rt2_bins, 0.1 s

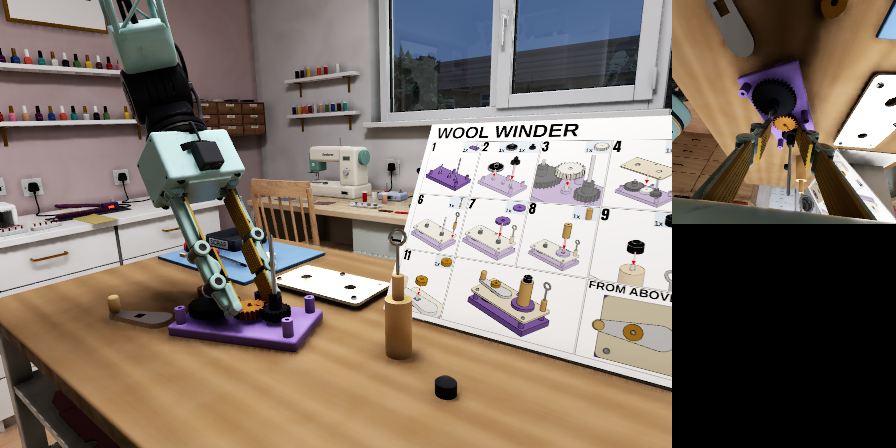R 628 94 55, -14 -56 -81, 97 -24 0, 50. Base. Camera 208 -296 270, 84 49 -22, 50 -87 -4

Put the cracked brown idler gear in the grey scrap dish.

0 128 129 128 128 128 128 183 128 128 128
